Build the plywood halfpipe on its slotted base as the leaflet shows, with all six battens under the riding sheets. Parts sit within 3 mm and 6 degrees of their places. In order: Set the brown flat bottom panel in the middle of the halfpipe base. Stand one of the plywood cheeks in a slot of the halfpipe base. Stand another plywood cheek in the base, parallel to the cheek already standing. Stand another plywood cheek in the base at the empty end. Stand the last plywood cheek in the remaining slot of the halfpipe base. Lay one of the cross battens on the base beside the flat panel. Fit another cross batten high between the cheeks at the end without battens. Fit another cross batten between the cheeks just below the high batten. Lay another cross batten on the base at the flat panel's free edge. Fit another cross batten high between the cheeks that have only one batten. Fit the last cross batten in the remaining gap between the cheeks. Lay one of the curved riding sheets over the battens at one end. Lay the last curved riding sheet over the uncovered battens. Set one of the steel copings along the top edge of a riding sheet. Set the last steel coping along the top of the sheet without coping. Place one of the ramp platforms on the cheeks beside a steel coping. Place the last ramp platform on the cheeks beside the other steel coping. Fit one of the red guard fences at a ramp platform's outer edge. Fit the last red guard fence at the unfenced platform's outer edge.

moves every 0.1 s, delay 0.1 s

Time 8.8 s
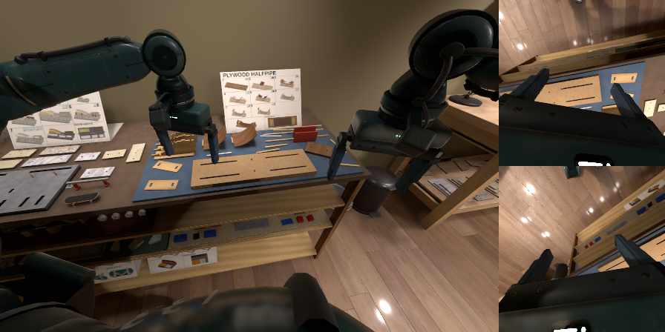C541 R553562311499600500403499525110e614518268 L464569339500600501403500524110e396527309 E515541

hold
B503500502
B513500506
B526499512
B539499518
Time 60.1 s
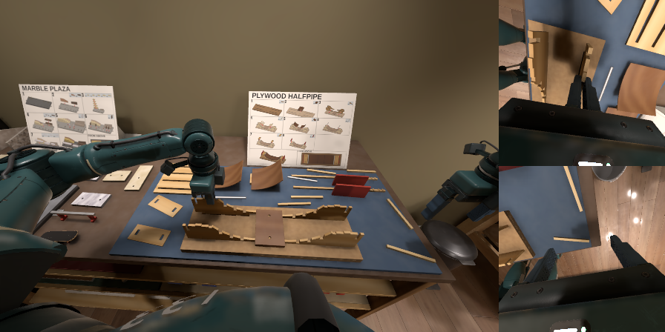C541 R618594314500600500600500495096e631534240 L471607335498600502504498600005e401559311 E515541

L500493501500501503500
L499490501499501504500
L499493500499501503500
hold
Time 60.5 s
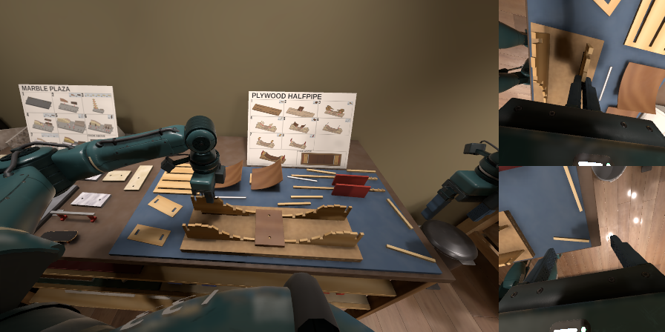C541 R618594314500600500600500495096e631534240 L470604335493600501506500600005e403558312 E515541

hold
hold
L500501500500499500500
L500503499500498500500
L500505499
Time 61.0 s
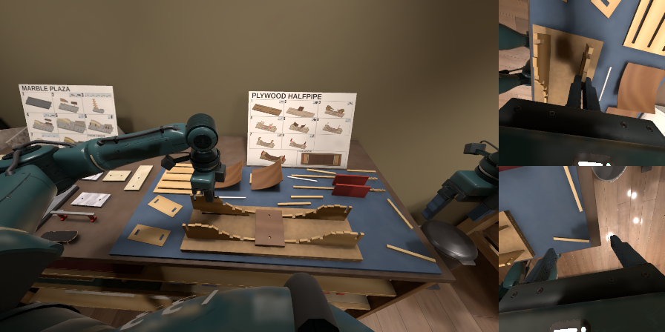C541 R618594314500600500600500495096e631534240 L470604335493600501505500600005e403558312 E515541

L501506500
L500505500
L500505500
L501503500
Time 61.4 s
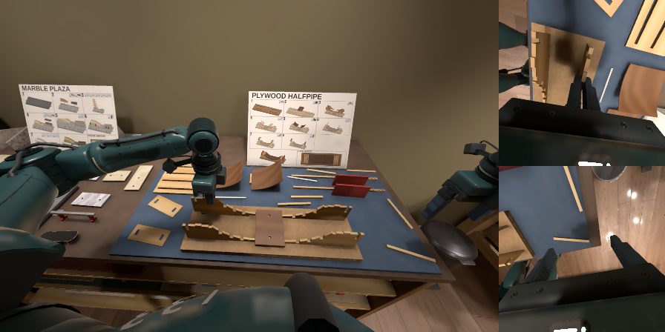C541 R618594314500600500600500495096e631534240 L471607335493600501504500600005e403559312 E515541

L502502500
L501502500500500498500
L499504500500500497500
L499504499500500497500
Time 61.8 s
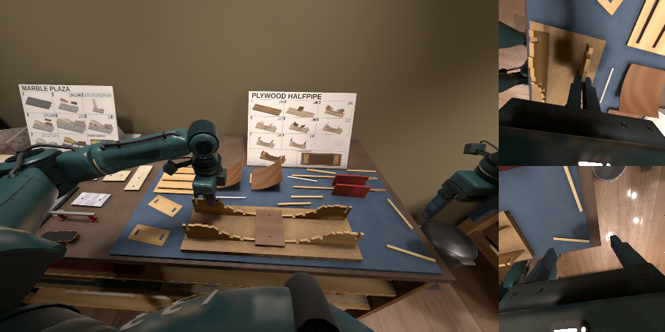C541 R618594314500600500600500495096e631534240 L471608335495600501505499600005e402560311 E515541

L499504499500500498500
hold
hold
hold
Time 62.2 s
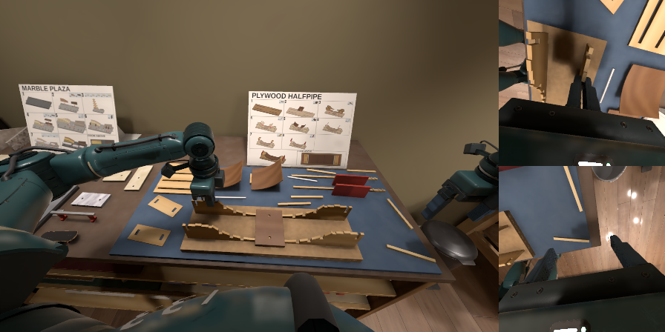C541 R618594314500600500600500495096e631534240 L470609335497600501505499600005e401560310 E515541

L500501499499500500513
hold
hold
hold
hold
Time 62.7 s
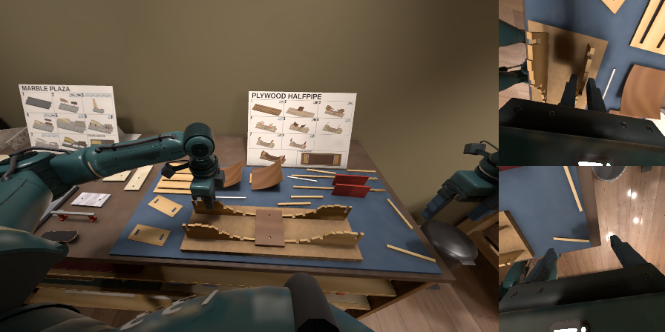C541 R618594314500600500600500495096e631534240 L470609334497600500505500600018e401560310 E515541

hold
hold
hold
hold
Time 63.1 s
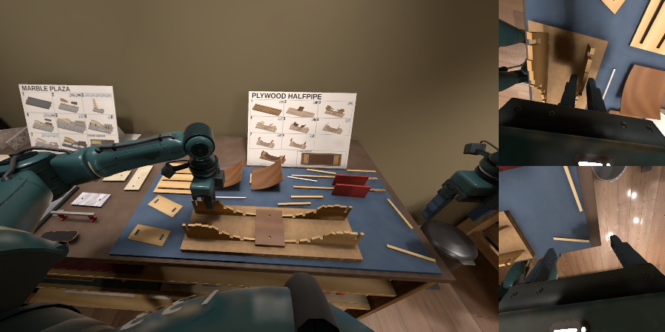C541 R618594314500600500600500495096e631534240 L470609334497600500505500600018e401560310 E515541

hold
R501504509500499500460 L500495500
R502509520500497500460 L500489500
R503517536500494500460 L499480501
R504523546500492500460 L496474501
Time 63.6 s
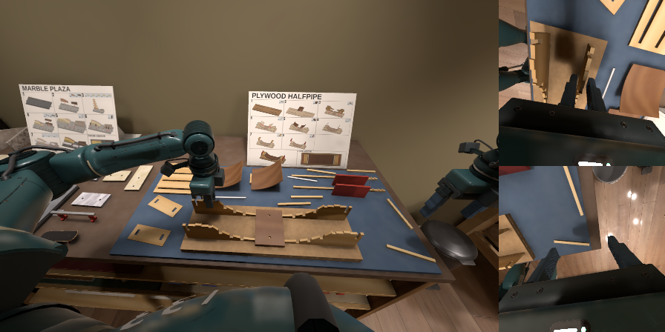C541 R618597320500600500600500498078e628535248 L470606334497600500505500600018e401558311 E515541

R504529546500492500460 L486475498
R503532537500493500460 L473480496
R502533521500496500465 L457488493
R501532509501498499500 L446495492
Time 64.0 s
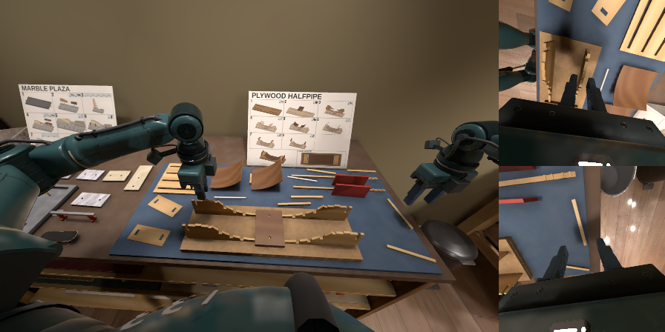C541 R619609337499600499600501509042e620541264 L462596333498600500505500600018e392553305 E515541

R501525502 L440499490500500499500
R500517500 L438499491
R500508500 L437499491499501499500
L438499491
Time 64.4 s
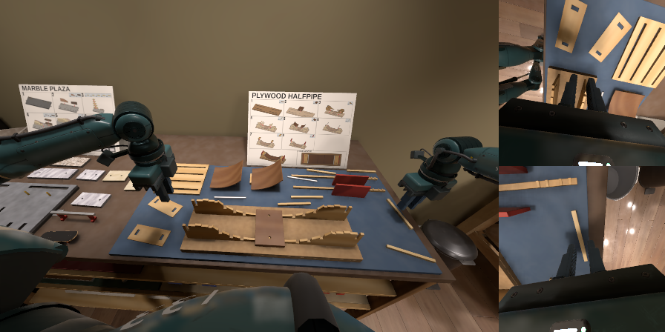C541 R620618338500600500600500510021e619545266 L437596330499600501505499600018e375545283 E515541

R500500500 L440499492
L445499493500500500500
L458499494
L472500496
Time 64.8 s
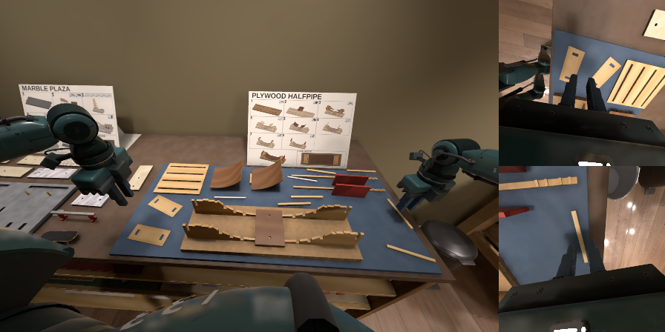C541 R620618338500600500600500510021e619545266 L415595326500600500506500600018e369536267 E515541

L486500498500500500500
hold
hold
hold
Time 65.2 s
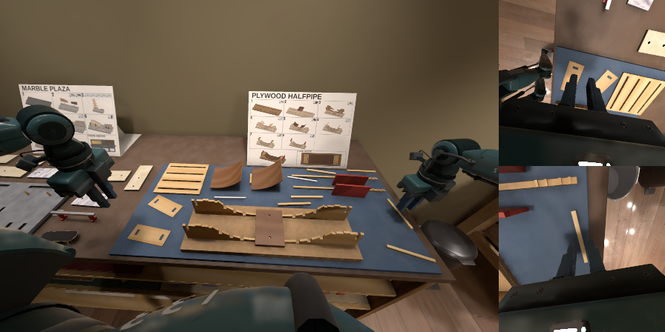C541 R620618338500600500600500510021e619545265 L408595325500600500506500600018e368533261 E515541

hold
R499505500500501501500
R498510500501501502500
R499515500
R500516499
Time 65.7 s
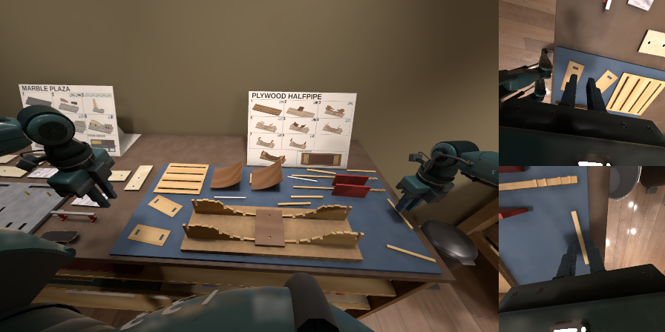C541 R619621338499600501600501509021e619546265 L408595325500600500506500600018e368533261 E515541

R500513500
R500507500
hold
R500501500
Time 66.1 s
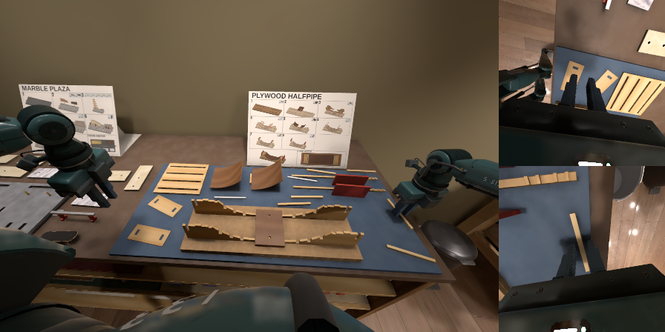C541 R619626338499600501600501509021e619548266 L408595325500600500506500600018e368533261 E515541

R500501500500500500479
hold
hold
hold
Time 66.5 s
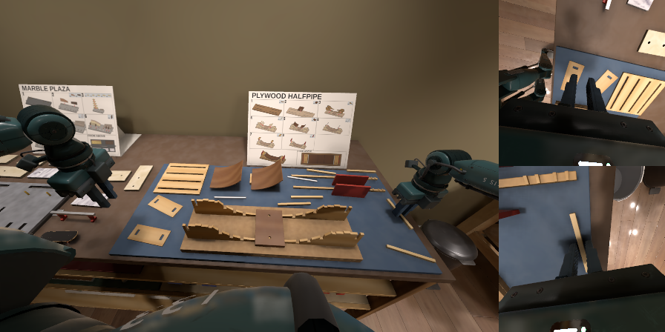C541 R619626338499600501600501509010e619548266 L408595325500600500506500600018e368533261 E515541

hold
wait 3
R499495500
R496489499
R485481498500501500500
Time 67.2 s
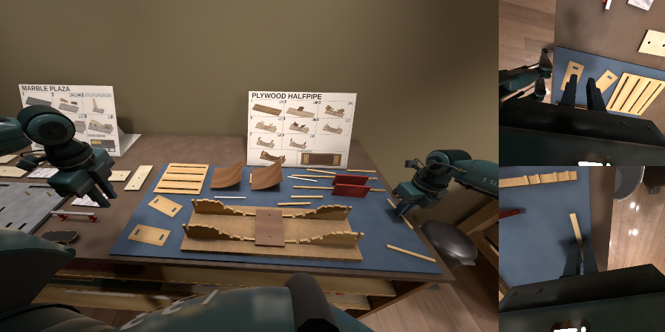C541 R619625338499600501600501509007e619548266 L408595325500600500506500600018e368533261 E515541

R473475497e504484496
R459472496500501500500e502481498 Le500501500
R449472495500502500500
R443472494500502500500
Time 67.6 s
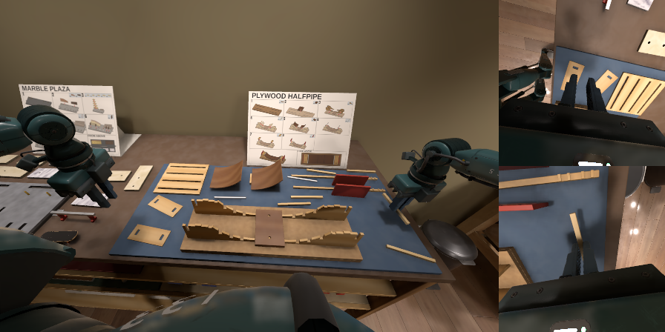C541 R606614336499600501600501507007e620540264 L408595325500600500506500600018e368533261 E515541

R442472494500502500500
R441474494499502500500
R441476494499502501500
R440481493500502501500e483487520
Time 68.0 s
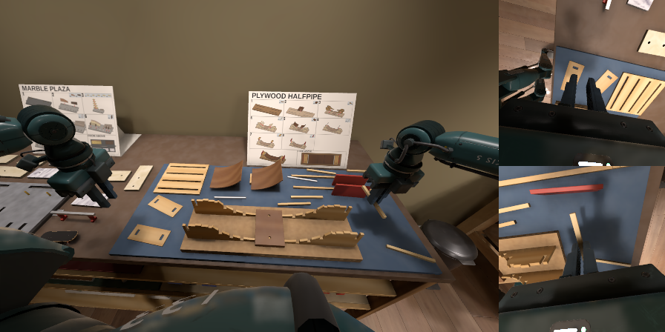C541 R585604334500600501600500505007e618536267 L408595325500600500506500600018e368533261 E515541

R439487493500502500500
R437495493500502500500
R436503493
R437509493500502501500
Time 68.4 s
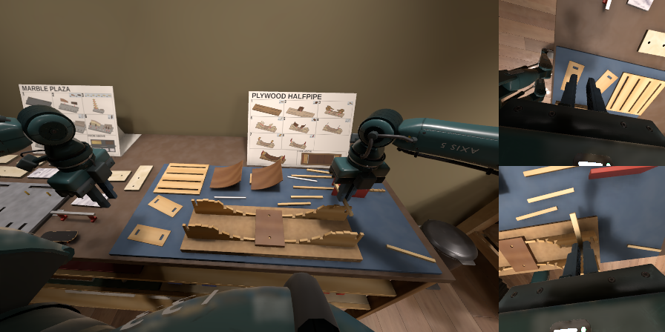C541 R559599331500600501600500502007e610532276 L408595325500600500506500600018e368533261 E515541

R438513493500502500500
R438515492500502500500
R438517492500502500500e455506526
R438517492
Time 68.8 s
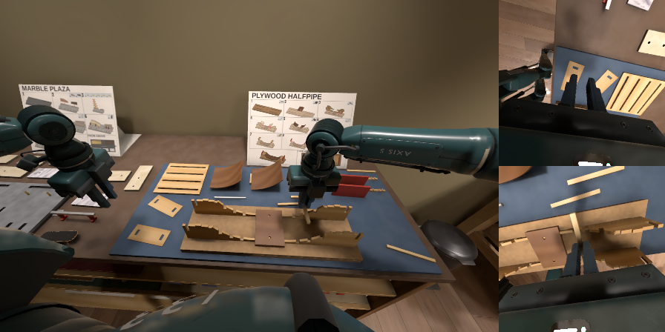C541 R533603327500600500600500499007e595535288 L408595325500600500506500600018e368533261 E515541

R438517493500502500500
R440516493
R445515493500502501500
R459511495
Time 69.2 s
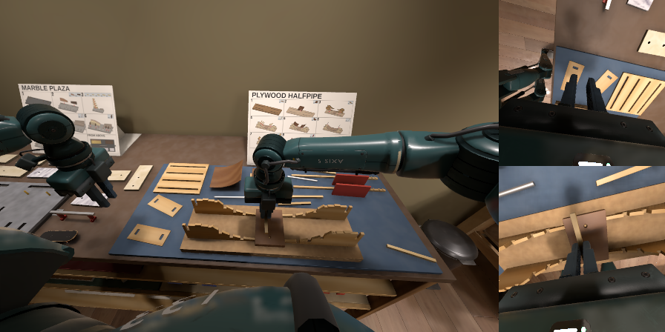C541 R507610324501600499600499496007e574538297 L408595325500600500506500600018e368533261 E515541

R473507497
R487503499
hold
hold
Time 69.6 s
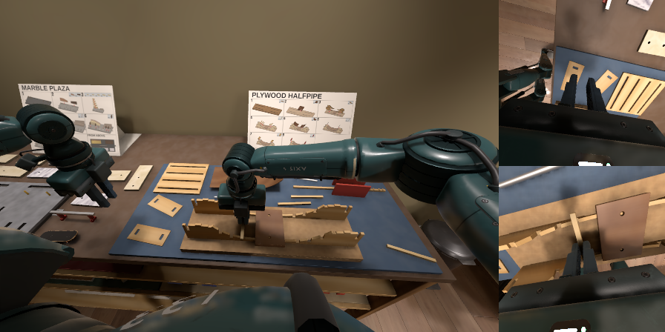C541 R494614322500600500600500495007e563541299 L408595325500600500506500600018e368533261 E515541

hold
R501505500501501500500
R501509500
R502508500
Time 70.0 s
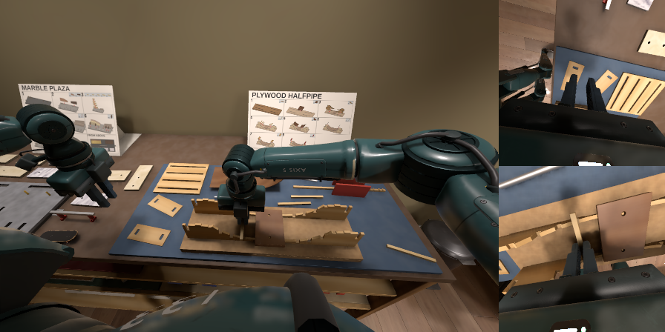C541 R494615322500600500600500494007e563542299 L408595325500600500506500600018e368533261 E515541

R501505500
R499504500
R497504500
R498504500
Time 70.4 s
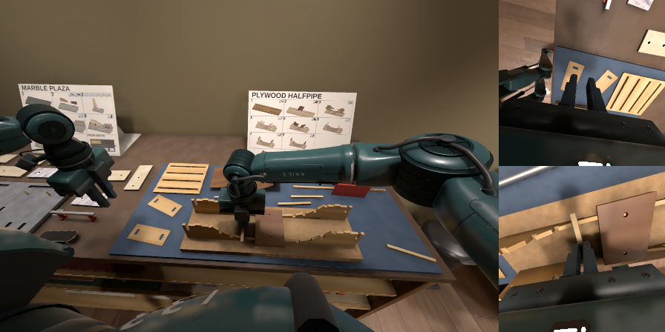C541 R494617323500600501600500494007e563543299 L408595325500600500506500600018e368533261 E515541

R500505500
R501506500
R501505500
R500503500
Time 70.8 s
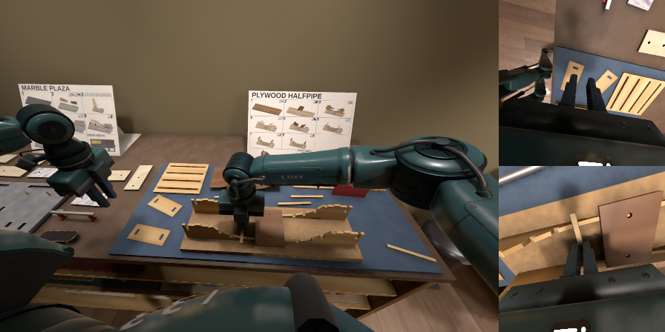C541 R494620323500600500600500494007e562544298 L408595325500600500506500600018e368533261 E515541

R500501500
hold
hold
R500500500500500500513
hold
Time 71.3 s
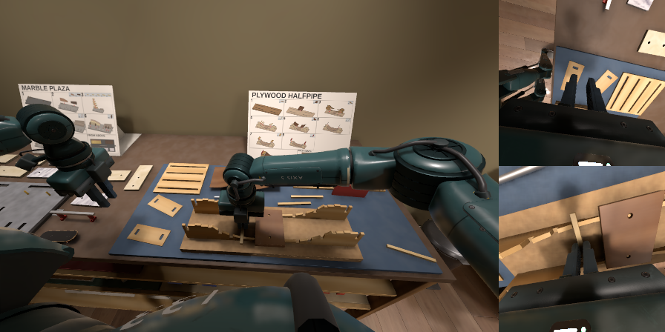C541 R494620323500600500600500494007e562545298 L408595325500600500506500600018e368533261 E515541

hold
hold
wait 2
R500495500
R501489500
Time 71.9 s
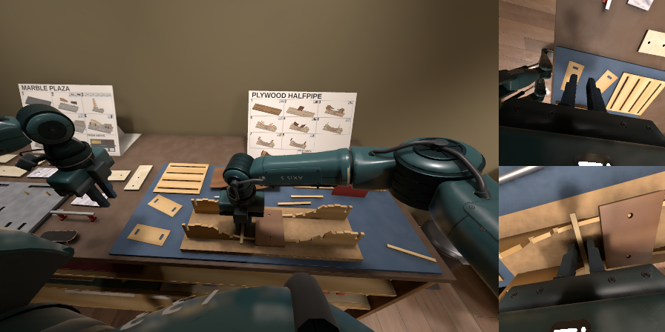C541 R494620322500600500600500494020e562545298 L408595325500600500506500600018e368533261 E515541

R503481500
R508476499500498501500
R521476497500493500500
R537480494500488500500
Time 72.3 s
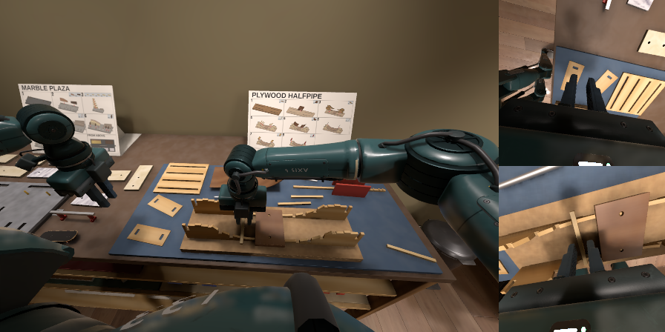C541 R495613322499600501600501495020e565541298 L408595325500600500506500600018e368533261 E515541

R550484492500484500500
R558488491499482500500
R562489491499481499500
R562490490499480499500
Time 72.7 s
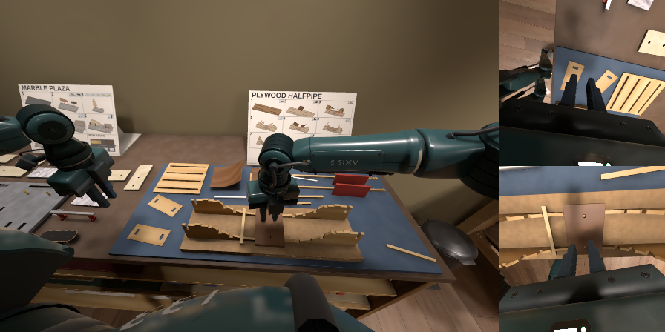C541 R515606319499600501599501517020e584535293 L408595325500600500506500600018e368533261 E515541

R562490490500480500500
R562490490499480500500e549491463
R563490491499480499500
R562492491499480499500
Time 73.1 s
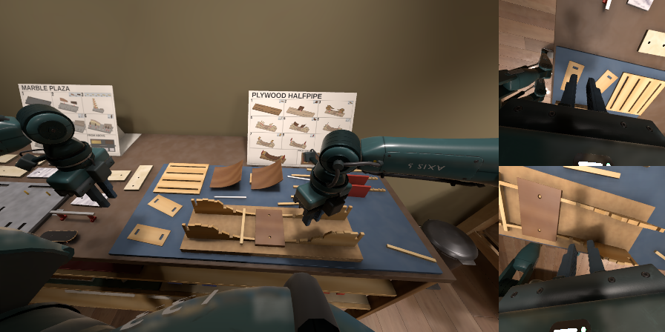C541 R541601315499600501590501544020e606532280 L408595325500600500506500600018e368533261 E515541

R563497491500480499500
R563500491500480499500
R561508491499480499500
R558516491499481500500
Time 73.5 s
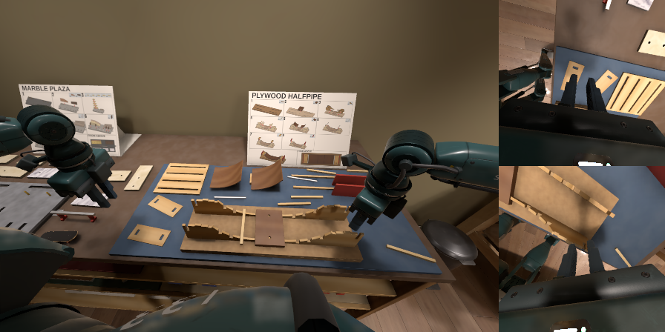C541 R567600312500600501574500568020e622533261 L408595325500600500506500600018e368533261 E515541

R557524492499481500500e516508465
R555528492500482500500
R552530492500483499500
R548529492500484499500
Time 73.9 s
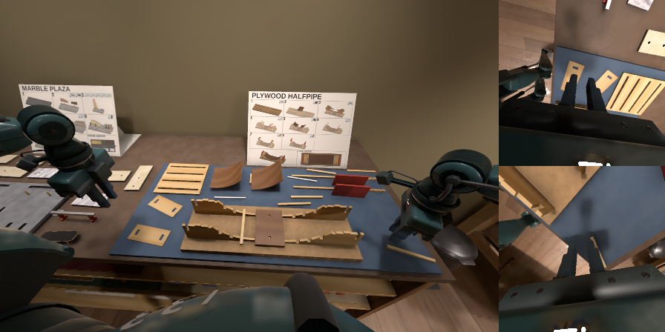C541 R591608308499600500553501585020e629537246 L408595325500600500506500600018e368533261 E515541

R537522494500488499500
R524514497500492500500
R511506499500496500500
hold
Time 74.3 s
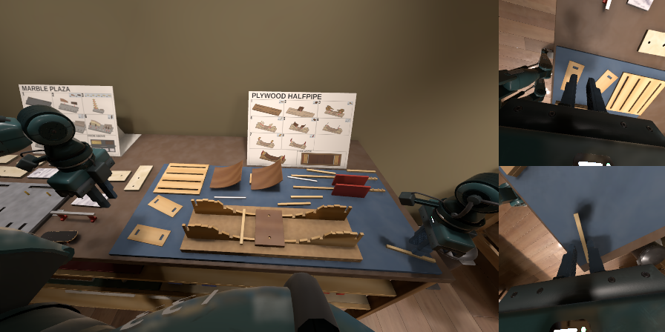C541 R608618306500600500536500593020e631540239 L408595325500600500506500600018e368533261 E515541

hold
hold
R500500500
R500501500
R499506500
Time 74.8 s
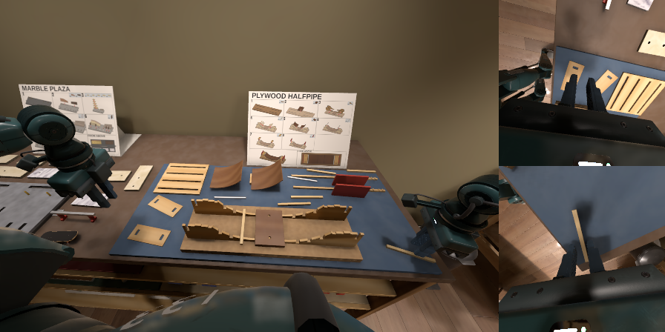C541 R608619306500600500536500593020e631540239 L408595325500600500506500600018e368533261 E515541

R499511500
R499516499
R500517500
R500513500
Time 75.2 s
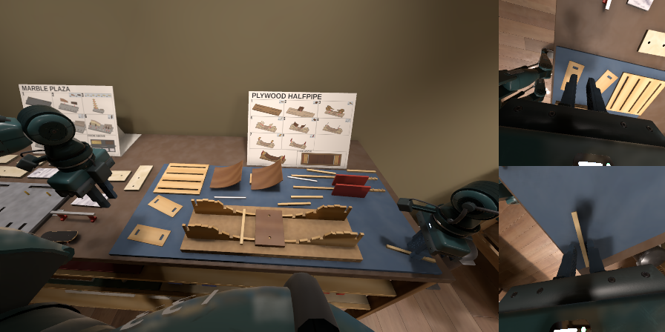C541 R608624306500600500536500593020e631542240 L408595325500600500506500600018e368533261 E515541

R500507500501500500500
R500503500
hold
hold
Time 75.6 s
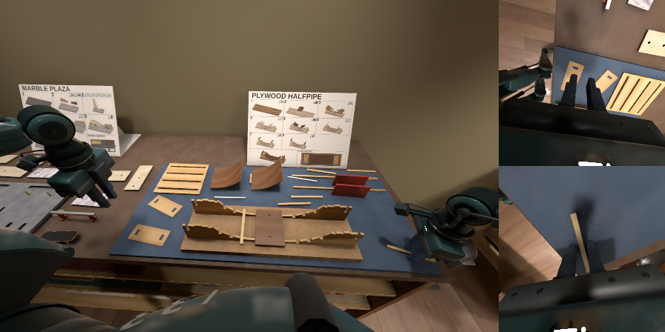C541 R608626306500600501536499593020e631543240 L408595325500600500506500600018e368533261 E515541

R500500500500500500480
hold
hold
hold
hold
